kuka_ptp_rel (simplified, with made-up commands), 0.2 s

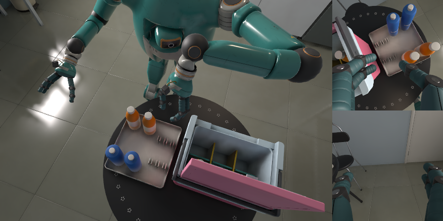R joints -5 34 12 129 19 -40 110, 466 -387 869, 94 -1 -35, -1 -100 -1, 126, tips 0 -75 146, 12 74 147, -12 74 147. L joints 101 69 -63 129 -100 83 -36, 460 125 1025, 43 -12 -90, -48 -87 -11, 42, tips 0 30 145, 12 -29 147, -12 -29 147. Torso joints 445. Base. Camera 754 188 1619, -44 -11 -89, -31 95 3

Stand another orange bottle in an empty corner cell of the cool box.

R: PTP_REL {A1 0.00, A2 -0.03, A3 -0.01, A4 0.05, A5 -0.04, A6 -0.04, A7 0.00}
L: PTP_REL {A1 1.64, A2 -10.52, A3 -3.22, A4 -1.29, A5 -2.82, A6 4.63, A7 9.29}
L: GRIP(41.6)
